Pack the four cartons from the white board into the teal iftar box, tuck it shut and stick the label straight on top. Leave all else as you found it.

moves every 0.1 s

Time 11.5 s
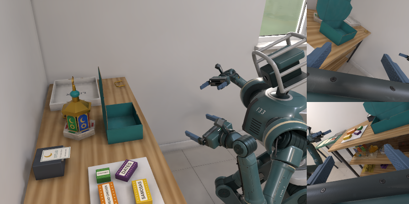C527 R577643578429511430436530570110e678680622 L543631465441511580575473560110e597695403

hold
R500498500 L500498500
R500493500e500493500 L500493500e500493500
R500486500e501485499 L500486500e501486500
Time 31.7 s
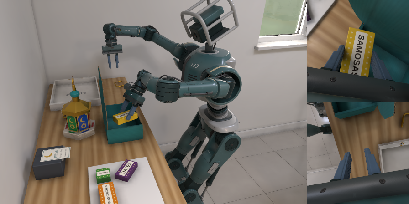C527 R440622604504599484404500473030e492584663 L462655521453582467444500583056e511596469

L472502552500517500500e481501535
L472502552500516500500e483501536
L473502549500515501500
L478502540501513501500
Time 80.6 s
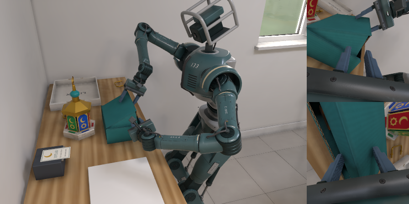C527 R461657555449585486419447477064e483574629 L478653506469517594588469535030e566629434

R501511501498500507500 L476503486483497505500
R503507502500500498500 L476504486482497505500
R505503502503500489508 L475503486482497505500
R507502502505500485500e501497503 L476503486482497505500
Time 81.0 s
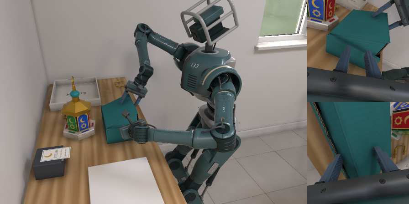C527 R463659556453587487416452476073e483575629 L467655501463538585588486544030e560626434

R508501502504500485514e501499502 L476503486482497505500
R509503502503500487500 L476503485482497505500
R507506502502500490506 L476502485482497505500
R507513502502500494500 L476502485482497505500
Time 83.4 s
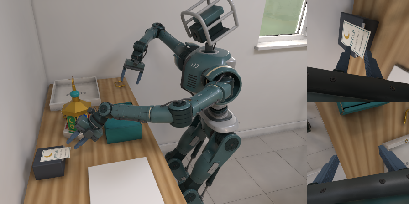C527 R462643602469595491409468474088e505582676 L414659467427567483565574515030e524612452

hold
hold
L500500500
L499501500500500500504
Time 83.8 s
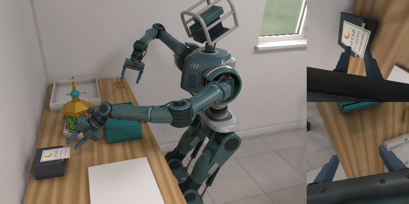C527 R462643603469595491409468474088e506583677 L413659466427567483565574515030e524612451

L495507499
L490515497
L485520496
L482520495500499500500
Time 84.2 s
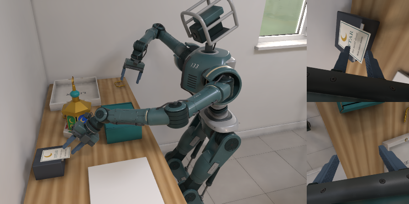C527 R462643603469595492409468474088e506583677 L408665465428567483565574515034e521615455

L483517496
L486513497
L491503498
L494494498500500500466
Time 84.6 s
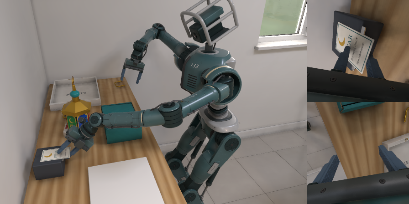C527 R462643603469595492409468474088e506583677 L403669464428567483565574516035e516618461

L497489499
L498489499
R499501500 L499495499
hold
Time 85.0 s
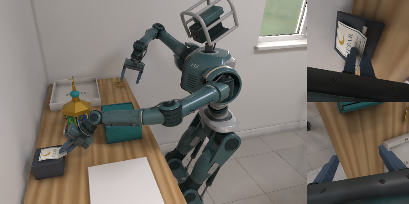C527 R462643602469595492409468474088e506583677 L403666464428568483565574517010e516617461

hold
hold
L500498500499500501508
L501498501
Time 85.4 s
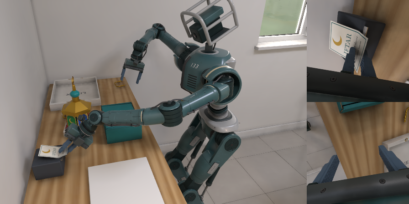C527 R462643603469595492409468474088e506583677 L403667464428567483565574516019e516617460

L502497501
L503494501
L502492501
L501494500
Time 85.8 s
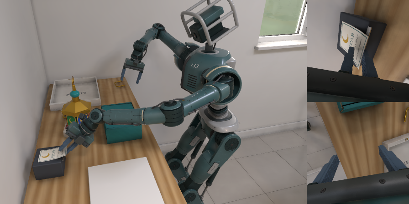C527 R462643603469595491409468474088e506583677 L404664464427567482565575516018e517616459

L500498500
hold
hold
L500501500500500500482
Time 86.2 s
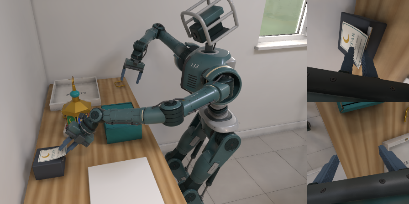C527 R462643603469595491409468474088e506583677 L404664464428567482565575516018e517616459

hold
hold
hold
hold
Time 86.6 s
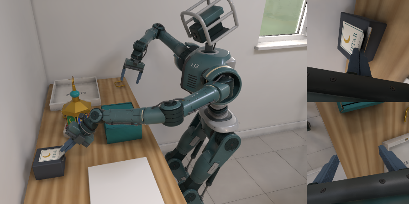C527 R462643603469595491409468474088e506583677 L404664464428567482565575516000e517616459

L500499500
hold
hold
hold
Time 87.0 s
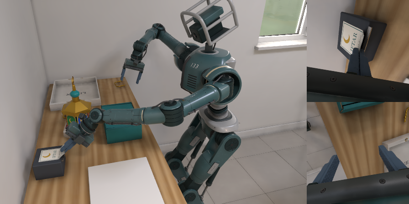C527 R462643603469595491409468474088e506583677 L404664464428567482565574516000e517616459

hold
L500500500
L501499500
L503491501
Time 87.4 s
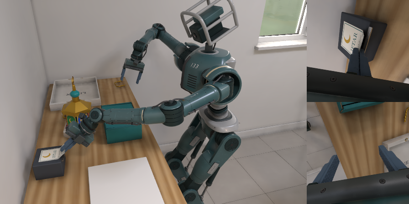C527 R462643603469595492409468474088e506583677 L404663464427567482565575516000e517616459

L506481502
L512469502
L517463504
L521461510
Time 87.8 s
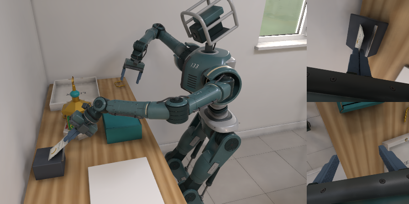C527 R462643603469595491409468474088e506583677 L410650466427566482565575516000e521610454

L525463517e514480487
L527474528e511481491
L527486538e507488495
L525495545
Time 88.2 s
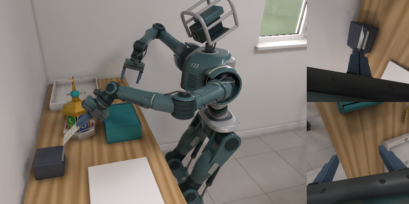C527 R462643603469595491409468474088e506583677 L422640479428567482565575515000e526603450

L524499547501499500500
L524501547
L524501548
L524500547
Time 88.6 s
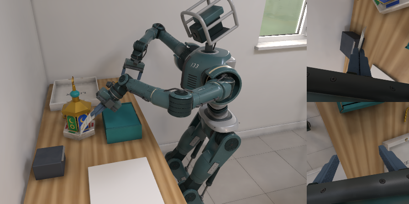C527 R462643603469595492409468474088e506583677 L432640499428567482565574516000e523602452

L523501547500499500500
L524501547
L524501547e482493522
L524500547
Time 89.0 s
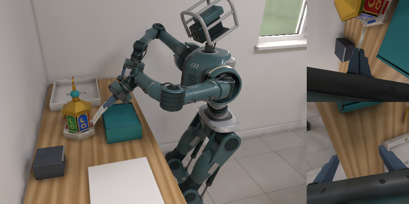C527 R462643603469595492409468474088e506583677 L443641519428567481565574517000e516601460

L524500547
L523501546500499500500
L522501544
L519501536
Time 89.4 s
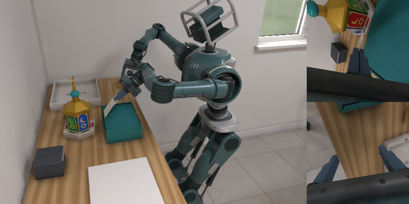C527 R462643603469595492409468474088e506583677 L453641537428567480564575517000e508599473

L514500525
L507500512
hold
hold
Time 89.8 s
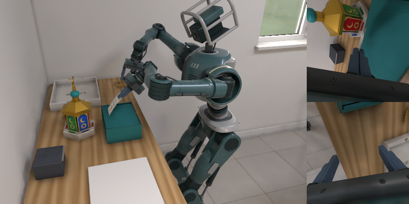C527 R462643603469595492409468474088e506583677 L456641542428567480565574517000e505599479

hold
hold
L503509501
L508517502
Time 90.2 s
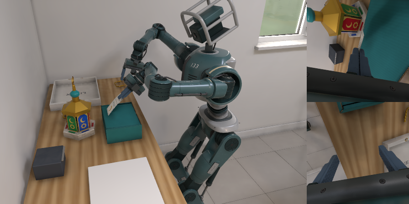C527 R462643603469595491409468474088e506583677 L457643542428567480565574517000e505599479

L513520504
L515519505
L515521504
L513521503
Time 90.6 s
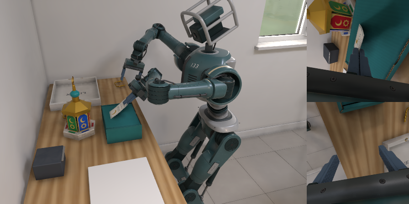C527 R462643603469595491409468474088e506583677 L463652544428567480565574517000e504604480

L510520503
L506518503
L504517501
L502513500
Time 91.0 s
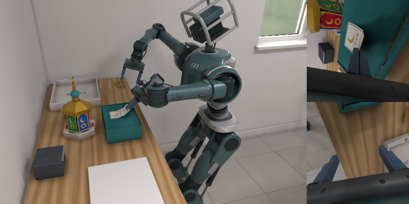C527 R462643603469595491409468474088e506583677 L465659544428567480565574517000e503608481

L502508500
hold
hold
hold
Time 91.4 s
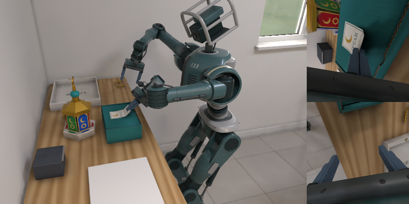C527 R462643603469595491409468474088e506583677 L466661544428567480565574517000e503610482

L499498500500500500510
L500497500500500500509
L505495502e499492503
Re500501501 L510494503e499488504
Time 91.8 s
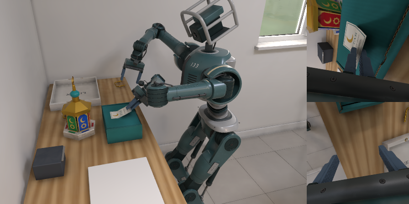C527 R462643603469595492409468474088e506582677 L467659545428567480565574518009e503608482

L515494505e498484508
L515497505500500500491e498484508
L496502502e499490505
L478512498
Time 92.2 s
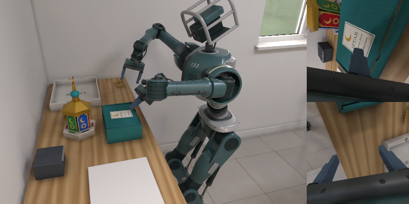C527 R463643603469595491409468474088e506583677 L468659546428567480564574517000e503602485

L477517496
L488517498
L497510499
hold
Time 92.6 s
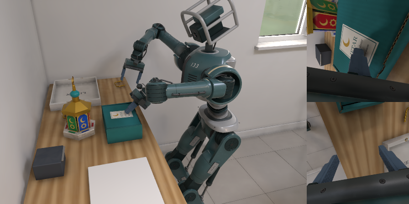C527 R462643603469595491409468474088e506583677 L463664545428567480564575518000e502605485

L497495499
L492489498
L482489495
L476495493
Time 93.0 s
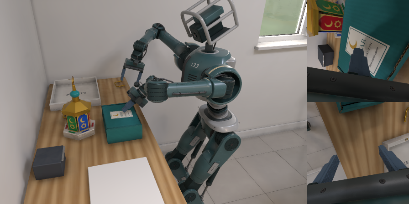C527 R462643603469595491409468474088e506583677 L458661544428567480565574518000e503604483

L481505494
L491512497
L497511499
hold
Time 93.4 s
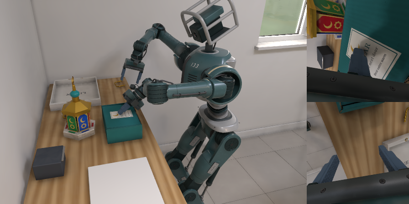C527 R463643603469595491409468474088e506583677 L454664543428567480564574518000e503605483

L496496499
L491490498
L482489495
L477495493
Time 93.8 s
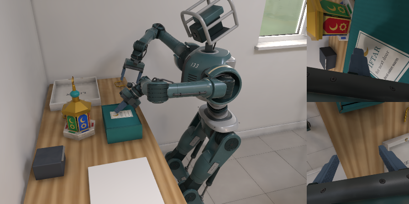C527 R462643603469595491409468474088e506583677 L449661541428567480565574518000e503604482

L481505494
L490513497
L497511499
hold
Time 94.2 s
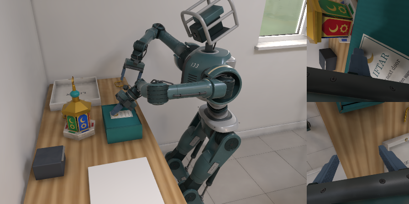C527 R462643603469595491409468474088e506583677 L445664540428566480564575518000e503606482

hold
hold
L503493501
L506482500500500499540
L512468496500500500540
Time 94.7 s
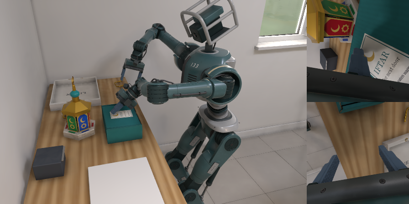C527 R462644603469595491409468474088e506583677 L446661540428567481565574518000e504604481

L519462490500500500540
L526463482500500500540
L531469475500500500540e520478470
L533475472500500500540e523480469
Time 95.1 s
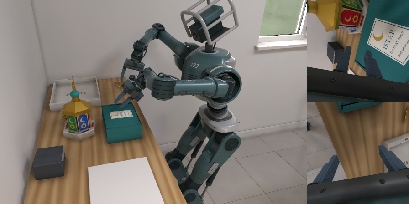C527 R462643603469595491409468474088e506583677 L456646533428567481564575517034e510595471

L531477473500499499540
L525482479500499499537
L518487484
L509494492
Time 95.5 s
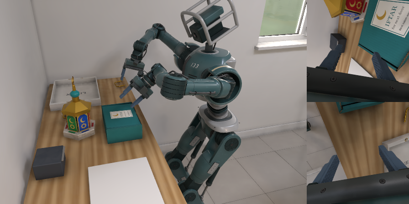C527 R462643603469595491409468474088e506583677 L467638524428567481565574518070e518589461

L503498497
hold
hold
hold
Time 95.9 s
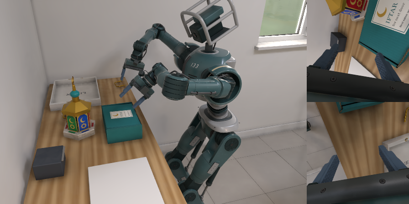C527 R462643603469595491409468474088e506583677 L468637523428567480565574518080e519589461

hold
hold
hold
hold
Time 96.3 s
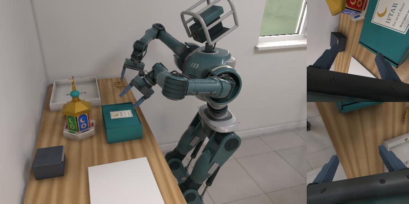C527 R462643603469595491409468474088e506583677 L468637523428567480565574518080e519589461

done
